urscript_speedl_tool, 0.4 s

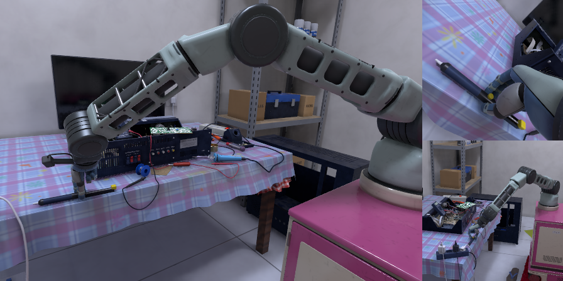R -338 332 627, 0 100 0, -54 0 84, 14, tips 13 25 105, 20 52 106, 5 52 105, -8 34 56, -18 33 50. Camera 347, 1 26 97, 100 -5 0

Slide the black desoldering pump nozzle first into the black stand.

speedl(in_tool([0.000, 0.000, 0.000, 0.00, 0.00, 0.00]), a=5)
rq_move(255)
set_thumb([0.005, 0.028, -0.010])
set_index([-0.003, -0.011, -0.006])
set_middle([0.000, -0.013, -0.005])
set_ring([0.000, 0.000, -0.011])
set_little([-0.001, 0.000, -0.005])
